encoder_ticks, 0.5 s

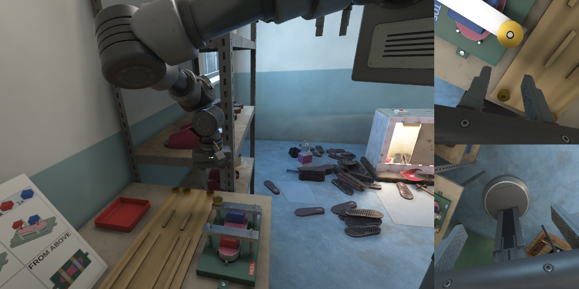R joints 154 7 -129 125 -32 39 -154, 377 -88 537, 0 0 -100, 0 -100 0, 110. L joints 64 59 -99 111 -63 -24 -68, 375 384 116, 0 0 -100, 43 90 0, 40. Torso joints 941. Base. Camera -138 632 488, 82 -43 -38, -48 -87 -6
3805,2130,579,3466,1689,2493,292,110,2771,2717,916,3309,1326,1779,1276,40,941,0,0,2048

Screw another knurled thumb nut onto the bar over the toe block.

3804,2129,579,3468,1689,2491,293,110,2733,2650,986,3190,1307,1798,1957,40,942,0,0,2048
